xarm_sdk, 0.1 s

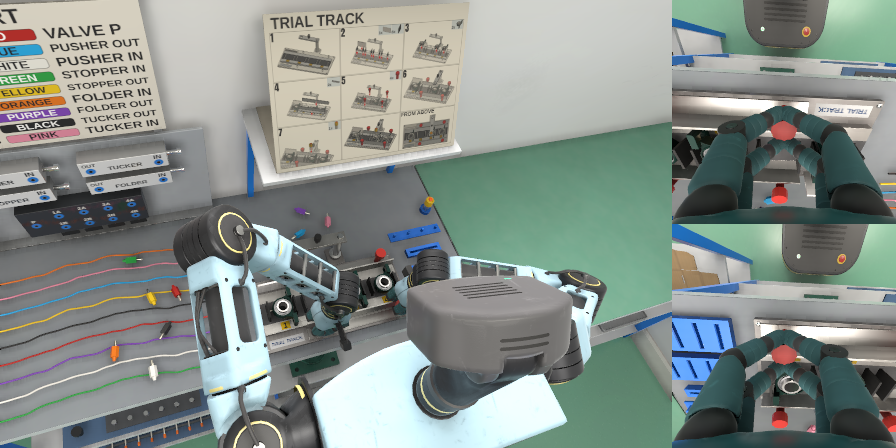R 312 -189 64, 6 -1 -100, -6 100 -1, 0, tips 19 -5 129, 19 5 131, -19 5 130, -19 -4 130. L 311 12 64, 7 0 -100, -4 100 -1, 0, tips 19 3 129, 19 -6 130, -19 -4 129, -19 5 129. Base. Camera -2 256 1107, 46 -29 -84, -30 -94 15
right.set_servo_cartesian([312.0, -188.7, 64.4, -179.5, 3.3, -176.5])
right.set_gripper_position(0)
right.move_thumb(19.2, -4.6, 129.5)
right.move_index(18.6, 4.5, 130.6)
right.move_middle(-18.6, 5.3, 129.9)
right.move_ring(-18.6, -4.2, 130.3)
left.set_servo_cartesian([311.4, 11.7, 64.0, -179.6, 3.8, -177.4])
left.set_gripper_position(0)
left.move_thumb(19.2, 3.4, 129.1)
left.move_index(18.6, -5.8, 130.4)
left.move_middle(-18.6, -4.4, 129.4)
left.move_ring(-18.6, 5.1, 129.3)
base.move(0.0, 0.0, 0.0)

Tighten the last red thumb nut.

right.set_servo_cartesian([311.9, -187.8, 65.9, -179.8, 3.7, -180.3])
right.move_thumb(18.5, 17.4, 115.5)
right.move_index(18.6, -29.9, 103.2)
right.move_middle(-18.6, -28.5, 104.2)
right.move_ring(-18.6, 29.3, 103.8)
left.set_servo_cartesian([310.7, 13.3, 65.1, -180.0, 4.0, -181.0])
left.move_thumb(18.6, -20.1, 112.9)
left.move_index(18.6, 31.5, 99.9)
left.move_middle(-18.6, 29.9, 100.7)
left.move_ring(-18.6, -29.4, 101.3)
base.move(0.0, 0.2, 0.0)
